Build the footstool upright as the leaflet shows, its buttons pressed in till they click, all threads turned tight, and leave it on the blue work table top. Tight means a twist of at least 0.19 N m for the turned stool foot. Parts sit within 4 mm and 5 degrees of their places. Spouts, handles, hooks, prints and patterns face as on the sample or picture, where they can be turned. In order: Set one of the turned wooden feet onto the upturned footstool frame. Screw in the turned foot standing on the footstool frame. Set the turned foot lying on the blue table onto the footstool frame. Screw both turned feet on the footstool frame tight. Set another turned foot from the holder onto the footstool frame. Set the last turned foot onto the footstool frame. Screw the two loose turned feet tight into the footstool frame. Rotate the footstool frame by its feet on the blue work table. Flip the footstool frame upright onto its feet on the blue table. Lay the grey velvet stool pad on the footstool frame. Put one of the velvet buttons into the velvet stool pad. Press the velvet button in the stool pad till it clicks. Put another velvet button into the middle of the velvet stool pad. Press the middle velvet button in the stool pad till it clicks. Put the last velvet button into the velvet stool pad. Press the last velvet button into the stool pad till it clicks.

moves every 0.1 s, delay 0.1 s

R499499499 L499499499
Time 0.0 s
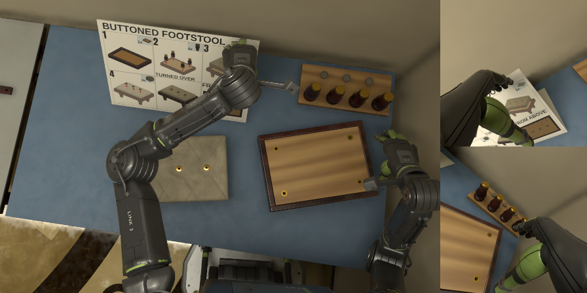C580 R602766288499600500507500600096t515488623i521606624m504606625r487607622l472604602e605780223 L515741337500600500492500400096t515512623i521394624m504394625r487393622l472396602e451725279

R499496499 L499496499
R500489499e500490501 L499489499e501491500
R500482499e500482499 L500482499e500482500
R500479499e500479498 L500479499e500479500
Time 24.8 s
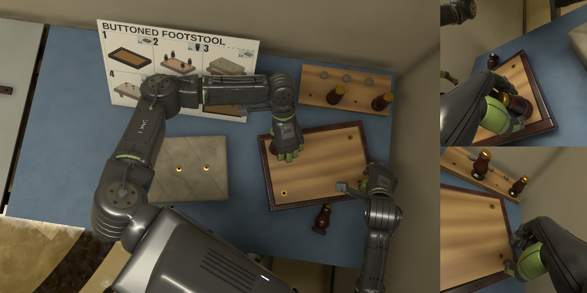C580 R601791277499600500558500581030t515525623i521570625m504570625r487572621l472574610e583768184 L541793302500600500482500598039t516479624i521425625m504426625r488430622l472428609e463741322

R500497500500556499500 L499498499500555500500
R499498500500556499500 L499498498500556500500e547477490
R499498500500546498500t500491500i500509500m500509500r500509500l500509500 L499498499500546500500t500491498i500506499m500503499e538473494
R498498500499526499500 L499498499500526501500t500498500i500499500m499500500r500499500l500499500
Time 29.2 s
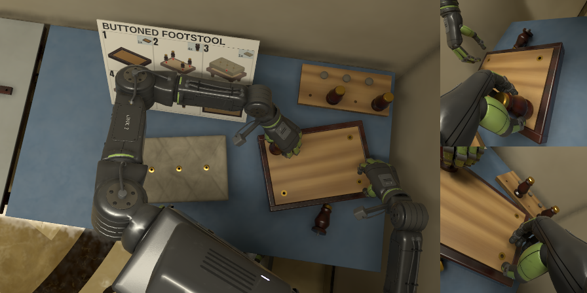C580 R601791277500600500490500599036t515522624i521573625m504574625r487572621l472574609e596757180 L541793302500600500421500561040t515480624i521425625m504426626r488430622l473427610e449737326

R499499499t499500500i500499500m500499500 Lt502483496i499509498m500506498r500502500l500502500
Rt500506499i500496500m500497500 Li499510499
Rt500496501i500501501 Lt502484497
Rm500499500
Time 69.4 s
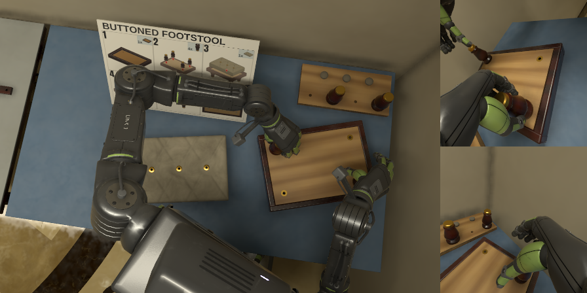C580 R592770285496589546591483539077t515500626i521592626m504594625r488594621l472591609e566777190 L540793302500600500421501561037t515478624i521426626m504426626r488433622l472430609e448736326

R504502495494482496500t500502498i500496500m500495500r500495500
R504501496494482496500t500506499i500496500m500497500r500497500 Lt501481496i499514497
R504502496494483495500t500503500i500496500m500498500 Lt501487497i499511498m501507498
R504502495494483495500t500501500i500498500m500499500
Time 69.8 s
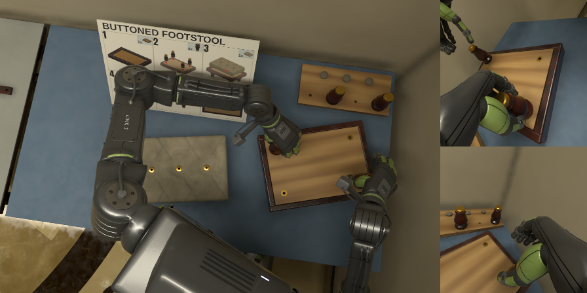C580 R594772283492593537576482563065t515506625i521586626m504585625r488585622l472586609e577771184 L540793302500600500421500561037t515478624i521426626m504426626r488433622l472430609e448736326

R504502495495483496500t500505500i500498500m500498500 Lt501484496i500513497
R504502496495483496500t501515499i500493500m500496500 Lt501481496i500514497m500508498
R503502496494483496500t500501500i500499500m500499500 Lt501480495m500508497
R503502495494482495500t500498500m500501500 Lt501482496i499513497
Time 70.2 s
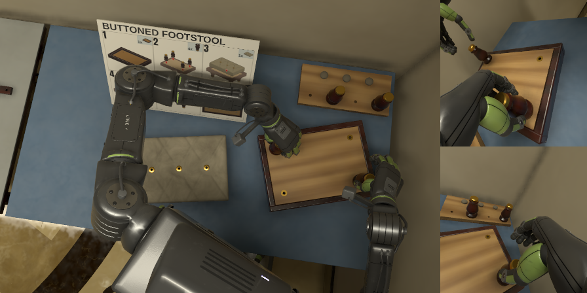C580 R596773281490596527556483581055t515513625i521582626m504582625r488584622l472586609e586765179 L541793302500600500421500561037t515478624i522426626m504426625r488433622l472430609e448736326

R503501496494482495500 Lt501486497i499511498m501507498
R503502496494483496500 Lt501485497
R504502496494483496500t500499500m500501500
R503502495494483495500 Lt501486497
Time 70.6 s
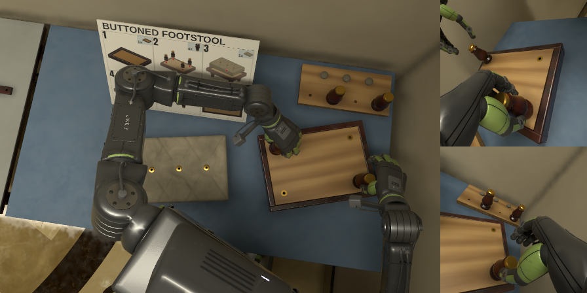C580 R598774279491598515532488594057t515511625i521583626m504583625r488584622l472586609e594758178 L541793302500600500421500561037t515479624i521426626m504426625r488433622l472430609e448736326

R503501495495482495500
R503502495495483496500
R503502496494484496500
R502501497495486496500
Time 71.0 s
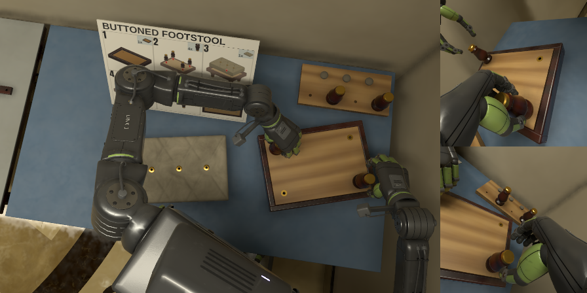C580 R600776277496600506506494600057t515511625i521583626m504583625r488584622l472586609e600752178 L541793302500600500421500561037t516479624i521426626m504426625r488433622l472430609e448736326

R501500498497489497500
R500500498498494499500
hold
hold
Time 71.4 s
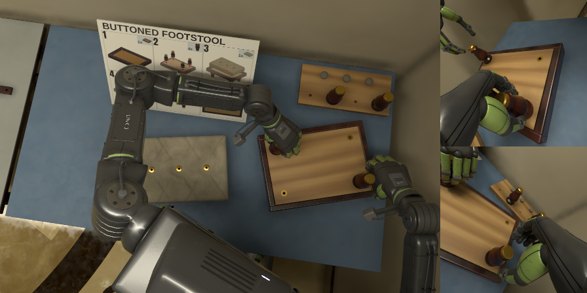C580 R601776276499600500490500599057t515511625i521583626m504583625r488584622l472586609e603749180 L541793302500600500421500561037t516479624i521426626m504426625r488433622l472430609e448736326

R499498500
R499499500
R498508502
R497519504501500499500
R497526503
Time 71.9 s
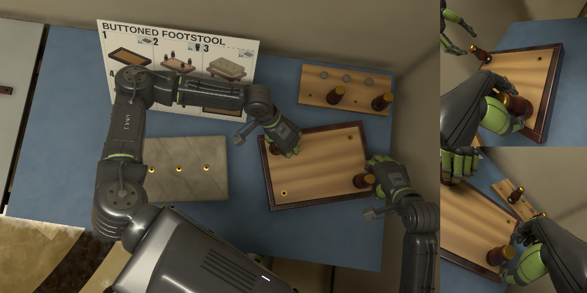C580 R601779276500600500490500599057t515511625i521583626m504583625r488584622l472586609e602750180 L541793302500600500421500561037t516479624i521426626m504426625r488433622l472430609e448736326

R498528501t500502500i500498500m500498500r500498500l500498500
R498525500t500505500m500499500
R499518500t500502500m500498500l500498500 Lt501484496m500507498
R499510500t500506500i500497500m500498500
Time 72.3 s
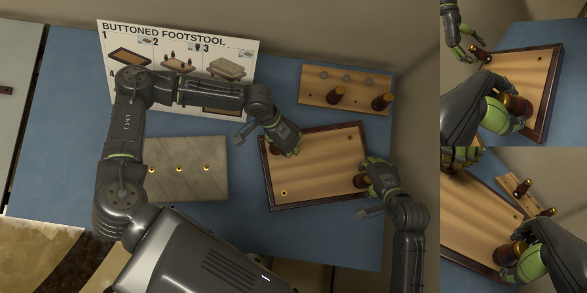C580 R601790277500600500490500599053t515513625i521581626m504582625r488582622l472584609e599753179 L541793302500600500421500561037t516479624i521426626m504426625r488433622l472430609e448736326

Rt500499500i501500500m500499500 Lt501484497
hold
Rt500502500i500496500m500496500r500496500l500497500
Rt500504500m500495500r500495500l500495500 Lt501486497m500506498
Ri500495500m500495500r500495500l500495500
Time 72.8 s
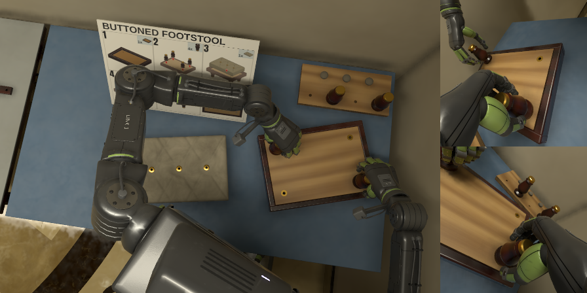C580 R601792277500600500490500599051t515514625i521580626m504580625r488581622l472583609e598754179 L541793302500600500421500561037t515479624i521426626m504426625r488433622l472430609e448736326

Rt500504500i500495500m500495500r500495500l500495500
Rt500504500i500494500m500495500r500495500l500495500
Rt500504500i500499500m499500500r500495500l500495500
Rt500504500m500501500r500495500l500495500 Lt501483496i499512497m501507498
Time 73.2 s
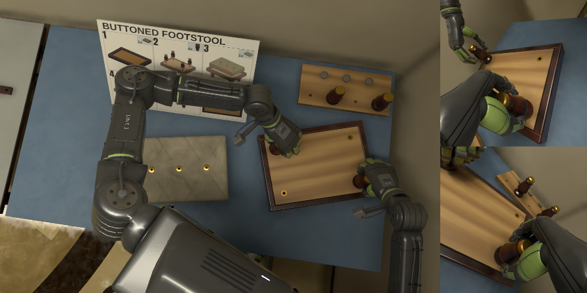C580 R601792277500600501490499599041t515519625i521575626m504575626r488575622l472576609e598754179 L540793302500600500421500561037t515479624i521426626m504426625r488433622l472430609e448736326

Rt500503499i500496499m500498499r500495500l500495500 Lt501481496i499513497m501508498
Rt501511498i500490499m500494499
Rt501519495i499486497m500491498 Lt501486497i499511498m500506498
Rt501521494i499485497
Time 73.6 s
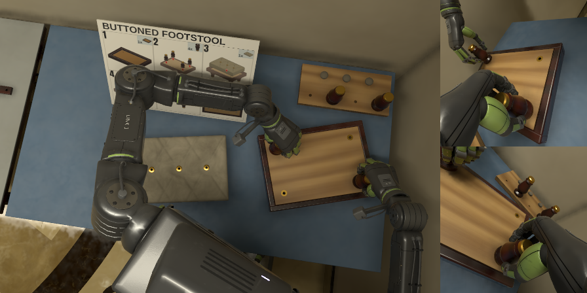C580 R601792277500600501490499599038t515522624i521574626m504575625r488568622l472570609e598754179 L540793302500600500421500561037t515478624i521426625m504426625r488433622l472430609e448736326

Rt501522494i499485497m501491498r500498500l500499500 Lt501483496i499512497m500507498
R499499499 Lt501481495i499513497
Lt501482496
Lt501486497i500511498
Lt501485497i500512498
Lt501483496i500513497
Lt501486497i499511498
hold
Rt501518496i499487497m500492498
R499499499500501500500t500508499i500495499m500497499 Lm501506499
R499499499500504500500t500501500i500499500m500499500
R499499500499520499500t500501500i500499500m500499500 Lt501483496i499512497m501507498
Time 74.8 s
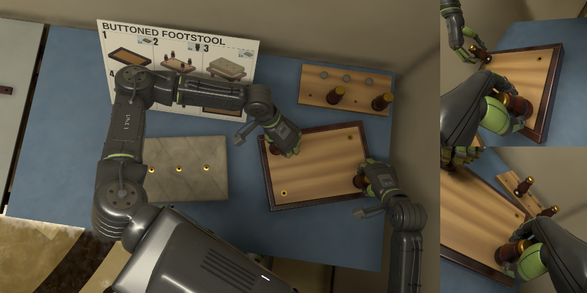C580 R601792277500600501491499600037t515522624i521574626m504575626r488566622l472569609e598754179 L540793302500600500421500561037t515478624i521426625m504426625r488433622l472430609e448736326

R499499500499540499500m500499500e477524505 Lt501484497
R499499500500552499500 Lt501486497i499511498
R500498501501556499500 Lt501485497i500512498
R501498501501556499500m500498499r500504500l501504500 Lt501482496i500513498
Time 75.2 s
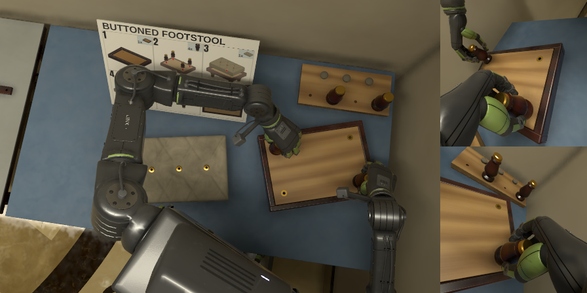C580 R600792277500600500548500588039t515522624i522575626m504576626r488566622l472569609e590763181 L540793302500600500421500561037t515479624i521426625m504426625r488433622l472430609e448736326

R501498500501557499500t500506499i499495499m500497499r500502500l501502500 Lt501480495i499514497m500508498
R500497500500556499500t501511498i499493498 Lt501479495i499515497
R500497501500555499500i500493499l500499500
R500497501500538499500t501504500i500498500m501500500
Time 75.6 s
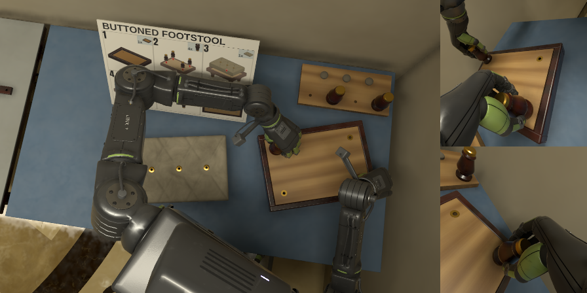C580 R601792277499600500597501524037t514522624i521574625m504574625r488569622l473571609e573774197 L540793302500600500421500561037t515478624i521426626m504426625r488433622l472430609e449736326

R500498501500517499500t501498500i500502500m500502500r500501500l500501500
Rt501496500i500504500m500504500r500503500l500504500
R500499499500497500500t501494500i500506500m500506500r500506500l500506500
R500499499499479500500t501491500i500506500m500505500r500511500l500509500e514497481 Lt501481496i499514497
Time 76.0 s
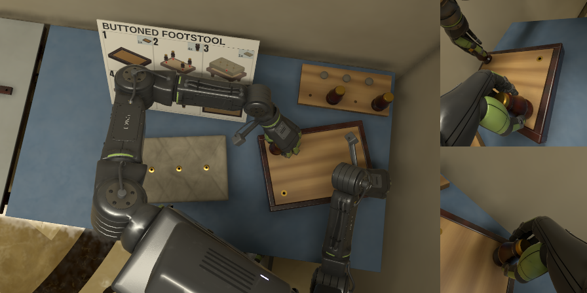C580 R600792277500600501600500500042t514520624i521577626m504577625r488570622l473573609e567775207 L540793302500600500421500561037t515478624i521426626m504426625r488433622l472430609e448736326

R499500500499459500500t501494500i500503500l500508500 Lt501487497i499511497m501507498
R498500499499447500500l500506500 Lt501485496i499513497
R498500498500444501500i500499500e537481451 Lt501482496i499514497m501508498
R498500499500443501500 Lt501479495i499515497
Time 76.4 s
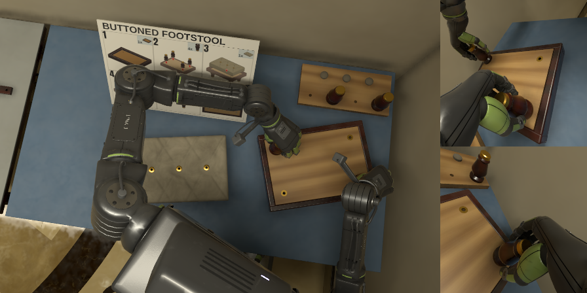C580 R601792277500600499583500556053t515513624i521581626m504581625r488580622l473582609e576773194 L540793302500600500421500561037t515478624i521426625m504426625r488433622l472430609e448736326

R498500499500443501500t500505500i500496500m500496500r500496500l500497500
R498499499500444501500t500506500i500495500m500495500r500495500l500496500
R499498499501446501500i500495500m500495500l500496500 Lt501481496i499514497
R500498499501461501500t500504500i500494500m500498500r500495500l500496500 Lt501486497i499511498m500507498
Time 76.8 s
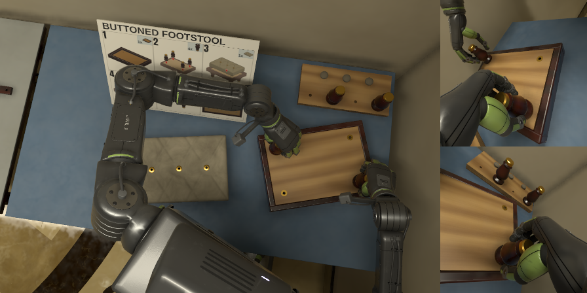C580 R600792277501600499516501599045t515517624i521577626m504577625r488576622l472579609e592760180 L540793302500600500421500561037t515478624i521426625m504426625r488433622l472430609e448736326

R500498499501482501500t500504500m500501500l500496500
Rt500501500i499498500m500499500r500495500l500494500 Lt501484496i500512497
R499499499501502500500t500505499i499496499m500498499 Lt501481496i500513497m500508498
R499499500500520500500t501511498i499493498m500496499 Lt501479495i499515497
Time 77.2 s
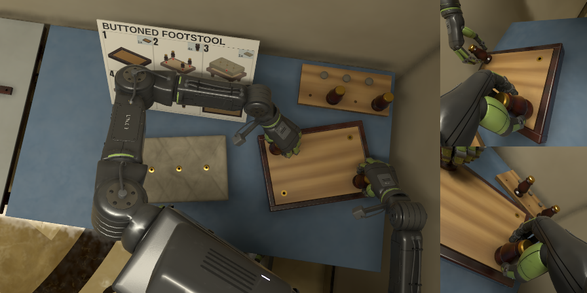C580 R601792277500600500491500600040t515520624i521575626m504577625r488571622l472574609e599754179 L540793302500600500421500561037t515478624i521426625m504426625r488433622l472430609e448736326

R499499500500541500500m500496499e477524504
R499498500500553499500t501508499 Lt501484497i499512498m501507498
R500497501501556499500t501509498i500492499 Lt501484496
R500497501501556499500t501510498i500490499m500495499 Lt502481496i500513497m501508498
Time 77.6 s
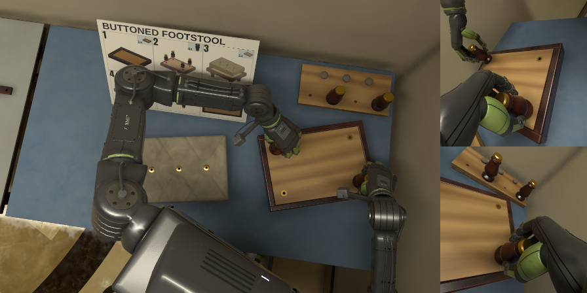C580 R600792277500600500548500588037t515523624i521575625m504576625r488570622l472572609e590762180 L540793302500600500421500561037t515478624i521426626m504426625r488433622l472430609e448737326

R501497500500557499500t501512497 Lt502479495i499515497
R501497500500557499500
R501497500500554499500t501513497i499490498m500495499r500497500l500498500
R500497499500538499500t500505499i499496499m500498500r500499500l500499500
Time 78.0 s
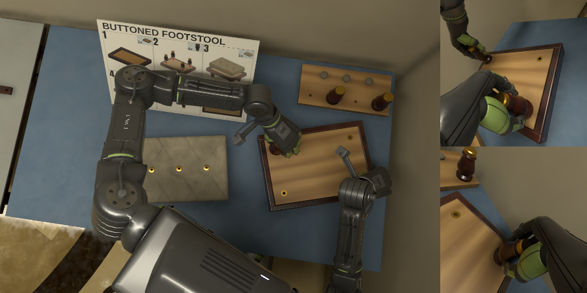C580 R600792277499600501597501524036t515523624i522574626m504574625r488570622l472572609e574774197 L540793302500600500421500561037t515478624i521426626m504426625r488433622l472430609e449737326

R500497499500517499500t500499500i500501500m500501500r500501500l500501500
Rt500497500i500504500m500504500r500505500l500504500
R500499498499497500500t500495500i500506500m500506500r500507500l500506500
R500500499499480500500t500492500i500507500r500510500l500510500e514497481 Lt501481496i499514497
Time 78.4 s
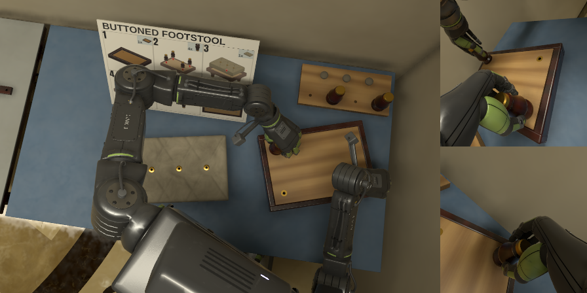C580 R600792277499600501600501500040t515521624i522576626m504576625r488572622l472573609e568775207 L540793302500600500421500561037t515478624i521426626m504426625r488433622l472430609e448737326

R499501499499459500500i499504500r500508500 Lt501487497i500511498m500507498
R499500499500447500500i499501500 Lt501485496i500513497
R498500498500444500500 Lt501482496i499514497m500508498
R498499498500444501500l500501500 Lt501479495i499515497
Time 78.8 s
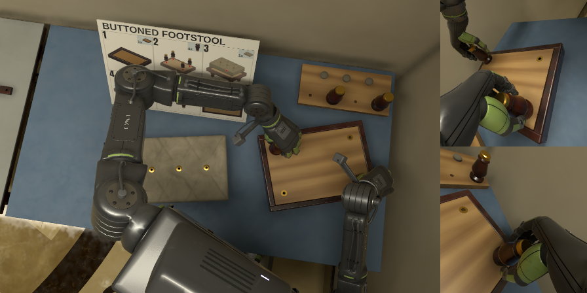C580 R601792277500600500583500556052t515514624i521581626m504580625r488580622l472582609e577772194 L540793302500600500421500561037t515478624i522426626m504426625r488433622l472430609e448736326

R498499499500443501500t500505500i500497500m500497500r500496500l500498500 Lt501484497i499512498m501507498
R499499499500444501500t500506500i500495500m500495500r500495500l500496500 Lt501486497i499511498m501506498
R499499499500445501500i500495500 Lt501485497m501507498
R500498499501461501500t500504500i500494500m500495500r500495500l500496500 Lt501482496i499513497
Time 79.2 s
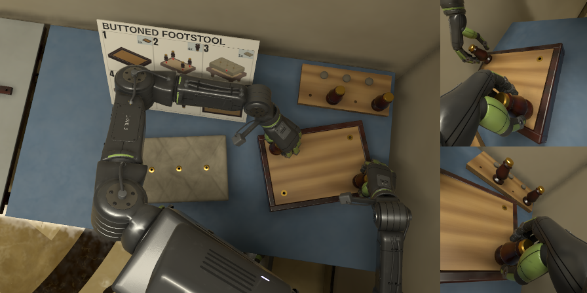C580 R601792277501600499516501599044t515518624i521577626m504577625r488577622l472580609e593760180 L540793302500600500421500561037t515479624i521426626m504426625r488433622l472430609e448736326

R500498499502483501500t500503500i500499500m500501500r500496500l500496500 Lt501480495i500514497m500508498
R499499499501495500500t500499500i500498499m501500500r500495500l500494500 Lt501479495
R498499499t500504499i500496499m500499499
Rt501511498i500492499m500496499
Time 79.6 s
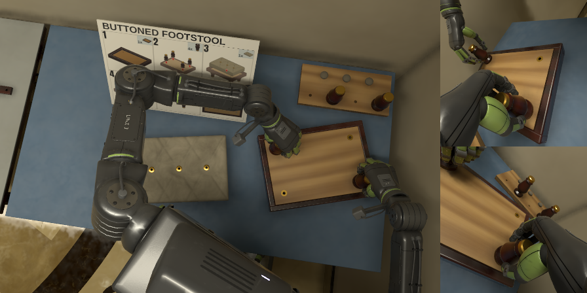C580 R601792277501600500490500599041t515520624i521576625m504576625r488572622l472574609e599754179 L540793302500600500421500561037t515478624i522427626m504427625r488433622l472430609e448736326

Rt501515497i500490499m500495499 Lt501484497i499512498m501507498
Lt501487497i499510498m501506498
R499499500500501500500t501514497i500489498m500494499r500498500l500498500 L499499500500501500500t500495499i500504499m500502499
R499499500500503500500 L499499500500503500500t500499500i500501500m500501500
R499499500500518500500t501514497i499489498m500494499l500498500 L499500499500518500500i500501500
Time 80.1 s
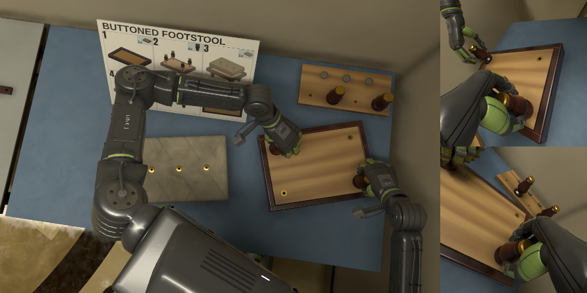C580 R601792277501600500491500600037t515523624i521574626m504575625r488570622l472572609e599754179 L541793302500600500421500561038t516479624i522426626m504426625r488433622l472430609e449736326

R499499500500537500500t501515497r499499500 L499500499500537500500t499496500i499503500m500501500r500499500l500499500
R499498500501549499500 L499499500500550500500t500491498i499505499m500502499
R500498500501554499500 L499499500500554500500t500486497i499508498m500503499
R500498500501556499500 L499499499499556499500m501504499
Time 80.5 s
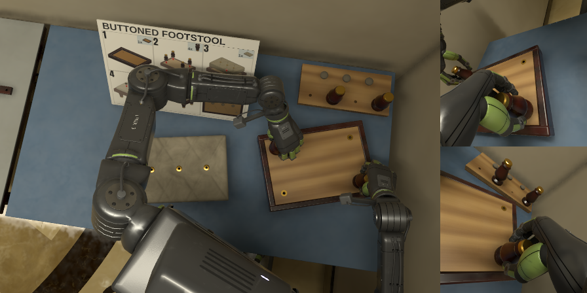C580 R600792277500600500535500594036t515523624i521574626m504575625r487568622l472570609e592761180 L540793302500600500457500590039t516479625i521425626m504425626r488432622l472430609e459736326

R501497500501556499500t502513497 L499499499499556500500e552489489
R501497500501556499500t501512498i499490498 L499499498500556500500t500484497i500509499m501505499
R501497499501556498500t501511498i499491498m501495499 L499498498501555500500
R500496499500542498500t500505499i500496499m500498499 L499498498500542500500t500492499i500504500m500502500
